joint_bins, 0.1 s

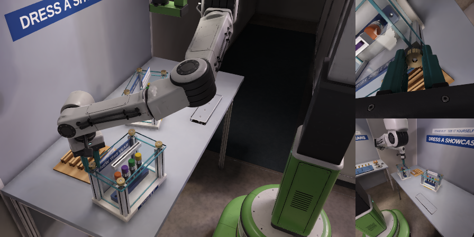R joints -105 81 108 81 -83 -71 57, 567 449 185, 0 0 -100, 57 82 0, 25. Torso joints 568. Base. Camera 37 965 906, 32 -72 -61, -91 -42 1

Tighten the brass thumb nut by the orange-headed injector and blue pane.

128 128 128 129 129 129 173 0 128 128 128 128
